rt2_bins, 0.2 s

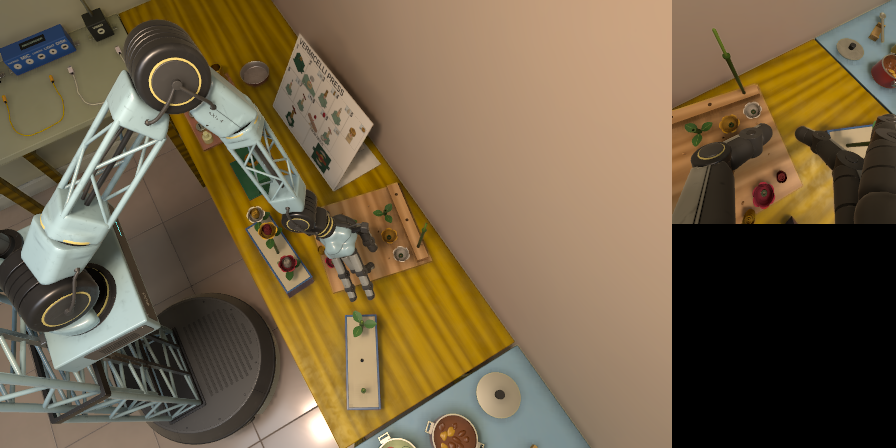R 705 -158 198, 47 -44 -77, -62 -78 7, 30, tips 0 -28 176, 30 121 161, 0 25 178, -30 121 161. Base. Camera 468 -498 1401, 16 36 -92, 87 -48 -4

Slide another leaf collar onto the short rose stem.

0 152 154 117 128 128 132 204 128 128 128 128 128 128 128 128 128 128 128 128 128 128 128
